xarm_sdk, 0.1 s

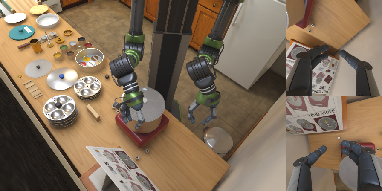R 628 -222 337, 34 0 -94, -69 -68 -25, 38, tips 0 -28 145, 12 27 146, -12 27 146. L 603 57 337, 33 -11 -94, 28 96 -1, 28, tips 0 23 146, 12 -23 147, -12 -22 146. Base. Camera 1045 -207 1064, -61 3 -79, -2 100 5
right.set_servo_cartesian([628.4, -221.8, 336.9, -165.3, -13.5, -48.7])
right.set_gripper_position(257)
right.move_thumb(0.0, -28.4, 145.2)
right.move_index(11.5, 26.9, 146.3)
right.move_middle(-11.5, 26.8, 146.4)
left.set_servo_cartesian([603.0, 57.1, 337.4, -179.3, 20.3, 164.2])
left.set_gripper_position(189)
left.move_thumb(0.0, 22.9, 145.7)
left.move_index(11.5, -22.5, 147.1)
left.move_middle(-11.5, -21.9, 146.3)
base.move(0.0, 0.0, 0.0)

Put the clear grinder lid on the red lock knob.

finish()
